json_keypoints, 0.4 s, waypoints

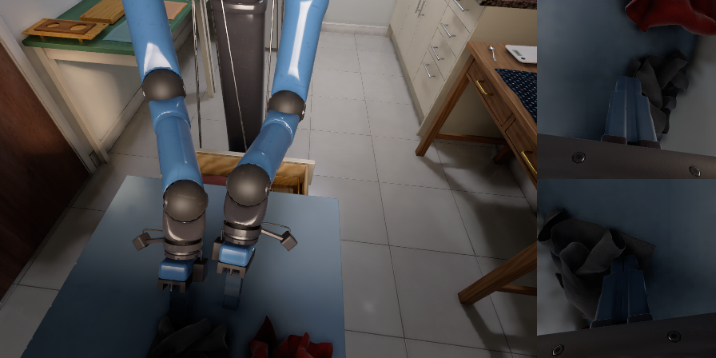R 752 27 136, 68 0 -74, -74 0 -68, 0. L 725 125 167, 67 -6 -74, 74 -6 67, 0. Base. Camera 892 199 727, -65 -5 -76, -11 99 3
{"right": {"points": [671.3, 26.9, 224.3, 759.8, 27.2, 142.6, 745.0, 27.1, 129.0]}, "left": {"points": [644.3, 132.2, 256.1, 732.0, 124.6, 174.0, 717.2, 125.8, 160.5]}, "base": [0.0, 0.0, 0.000]}

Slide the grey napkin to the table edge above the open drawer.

{"right": {"points": [586.8, -95.4, 220.4, 676.5, -95.2, 139.8, 658.1, -95.3, 123.1]}, "left": {"points": [644.9, 132.2, 255.9, 732.6, 124.6, 173.6, 717.8, 125.9, 160.2]}, "base": [0.1, 0.1, 0.000]}
